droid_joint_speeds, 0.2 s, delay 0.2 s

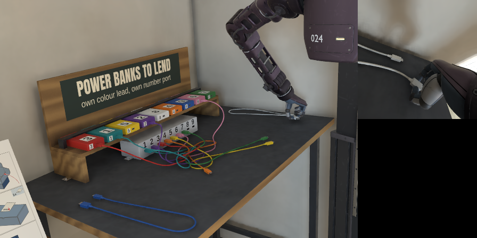R joints -45 73 -81 77 -8 4 -74, -264 -458 849, 0 0 -100, -98 21 0, 6, tips 14 26 90, 15 50 91, 6 38 53, -8 35 47, -18 35 43. Torso joints 812. Base. Camera 836 576 1322, -47 -84 -29, -86 51 -9

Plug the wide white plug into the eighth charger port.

[-0.11, 0.01, 0.18, -0.11, 0.33, 0.53, 0.22, 1.00, 0.000, 0.000, 0.000, 0.000, 0.000, 0.000, 0.000, 0.000, 0.000, 0.000, 0.000, 0.000, 0.000, 0.000, 0.000, 0.000, 0.000, 0.000, 0.00]
